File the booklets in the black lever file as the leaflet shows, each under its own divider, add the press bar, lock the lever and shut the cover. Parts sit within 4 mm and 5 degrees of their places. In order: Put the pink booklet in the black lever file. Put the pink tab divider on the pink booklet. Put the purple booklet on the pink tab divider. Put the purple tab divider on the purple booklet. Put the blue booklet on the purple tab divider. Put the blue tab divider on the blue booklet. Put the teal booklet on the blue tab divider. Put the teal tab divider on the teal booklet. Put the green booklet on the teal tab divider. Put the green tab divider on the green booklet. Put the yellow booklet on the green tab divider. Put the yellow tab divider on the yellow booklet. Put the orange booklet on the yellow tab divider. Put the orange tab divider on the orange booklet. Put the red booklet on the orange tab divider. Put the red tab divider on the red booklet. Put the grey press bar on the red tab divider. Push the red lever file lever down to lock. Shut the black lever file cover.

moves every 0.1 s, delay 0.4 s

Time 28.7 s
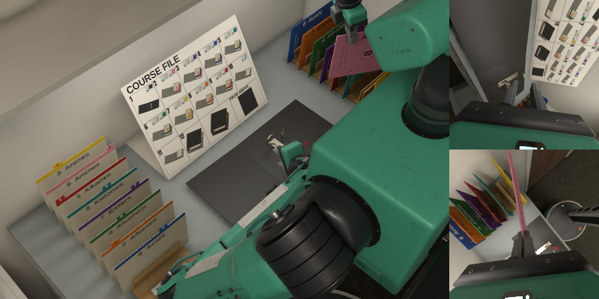C553 R585731516524597502525495403002e664666510 L534769449472564572466423554028e486761348

R483504495487524500500 L527509508522498494500
R485505495486524500500 L534509508526499492500
R486505495487524500500 L535508508527499492500
R487509496487524502500 L536509507527499492500e527506492
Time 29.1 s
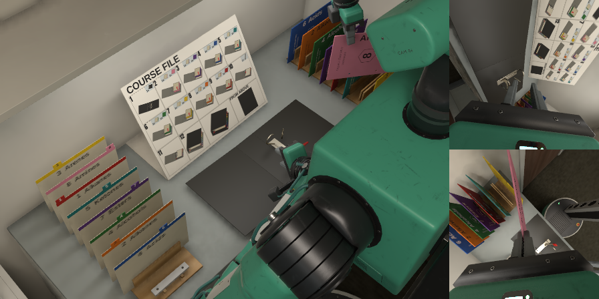C553 R582732515524596490509487401002e660666512 L537770450472557577464419547028e496766339

R486514497488524504500 L536510507527499492500e527506500
R487520497489525506500 L536510507527499492500e526505509
R488523498489524507500 L535509507527499492500e525503520
R489524498490524508500 L533508506527499492500e524501528
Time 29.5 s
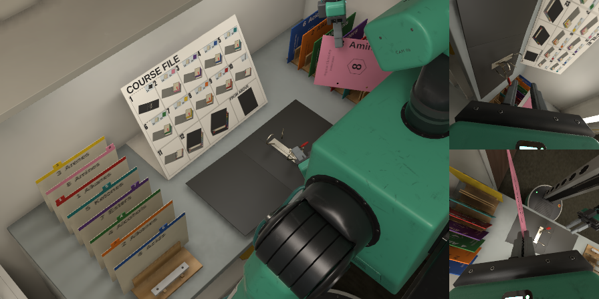C553 R575734514516592464475468409002e656668513 L550775454475529592454413515028e507769333

R489526499490525508500 L533509505526499492500e528500535
R486530497491523507500 L528506506523499493500
R483534497492519506500 L520502509518499494500
R482534495495513505500 L508498514511500496500
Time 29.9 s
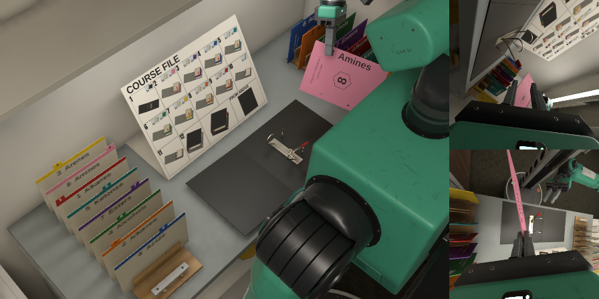C553 R570743514491584447450450429002e659672512 L565779458474495596444419481028e518770340

R482530494e483509507 L499494519
R487519494 L495493515501500500500
R494507496 L497496506
hold
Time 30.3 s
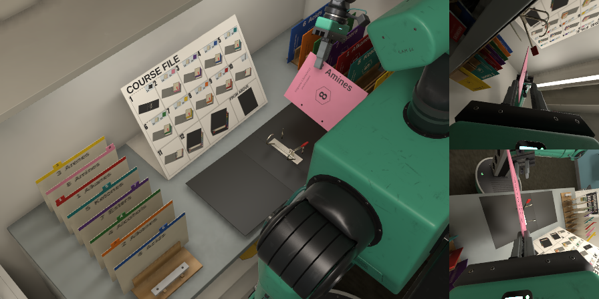C553 R564755514468576443438438452002e660676511 L575782461471471591438433459028e527769350

hold
hold
hold
hold
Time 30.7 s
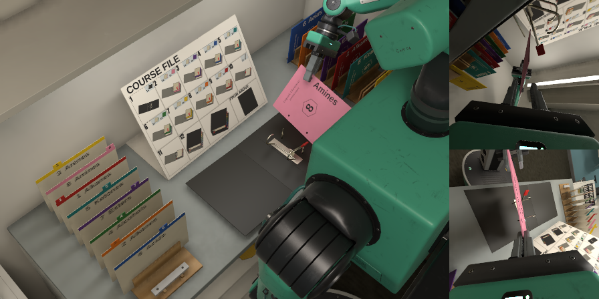C553 R559764512464574444437436456002e656679513 L574780467471467590437436456028e528768356

R499498499 L498499498
R499498498 L499499498
hold
hold
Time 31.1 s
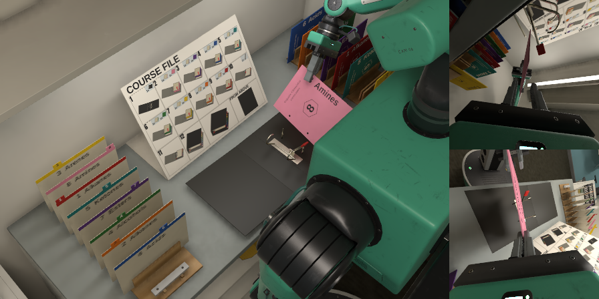C553 R559764512464574444437436456002e656679513 L575780467471468590437436456028e528768356

hold
R510496508 L490495495495500499500
R520492518 L478491491489501498500
R526489525 L465486485482502498500
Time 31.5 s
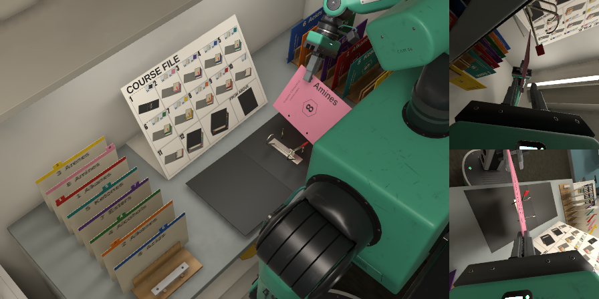C553 R559764512464574444437436456002e655679513 L574780467471468590437436456028e528768356

R527489526 L457482482478503497500e463502454
R525491523 L451479479476503496500e463499455
R519493518 L450478479475503496500e464495464
R511495510 L455480482475503497500e465492478
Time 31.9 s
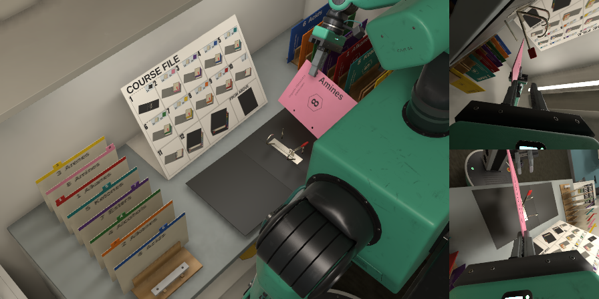C553 R566762519464574444437436456002e659678512 L566777464471482594435431467028e520770346

L461483486475504497500e464491496
L470488494475504496500e469491515
L479491500474503496500e476492530
R500499499499500500500 L489495507473503496500
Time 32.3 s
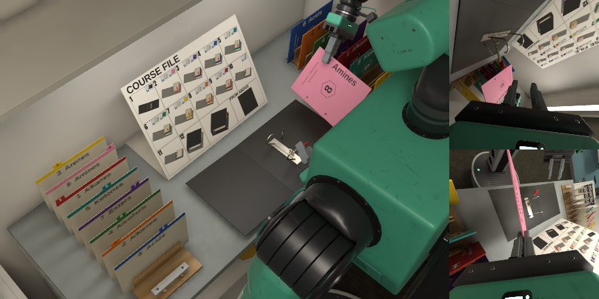C553 R574759527464574444437436456002e663677510 L546769456476519595431428497028e504768330

L495497511473503496500
L497498513474503496500
L497497512474504497500
L496497511474504497500
